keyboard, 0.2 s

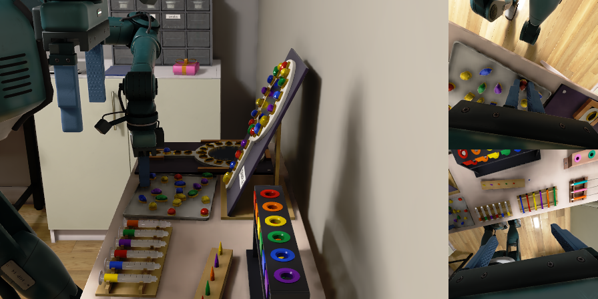R -162 169 590, 0 100 0, 1 0 -100, 110. L -174 467 1052, -1 100 0, -23 0 97, 16. Base. Camera 1290, 0 35 94, 100 -1 0

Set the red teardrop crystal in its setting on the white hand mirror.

L> x16
